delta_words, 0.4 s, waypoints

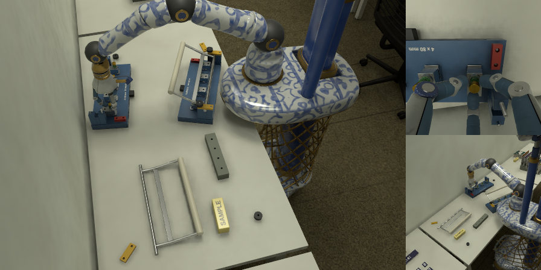R -361 1073 1008, -1 100 0, -43 0 -90, 19, tips 0 -17 147, 16 9 147, -15 9 146. Base. Camera 1158, 0 78 62, 100 0 0

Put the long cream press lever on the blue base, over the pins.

R up 7 open 9t500496500i503502500m496502500 B500500500
